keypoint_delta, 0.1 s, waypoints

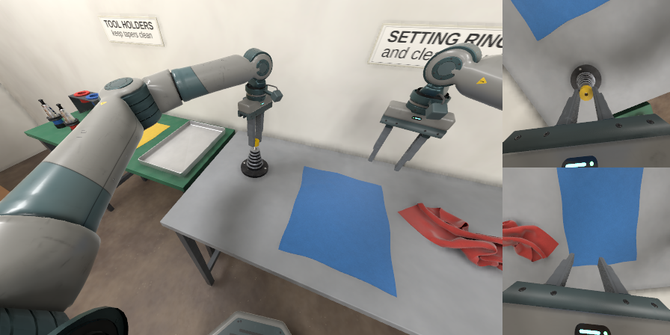R 405 353 404, 0 100 0, -80 0 60, 59. L 14 387 563, -1 100 0, -63 0 -78, 31. Base. Camera 1352, 0 68 73, 100 0 0

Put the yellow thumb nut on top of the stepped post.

R500501499501499501501500501 L500515500506499508494499492 B500500500
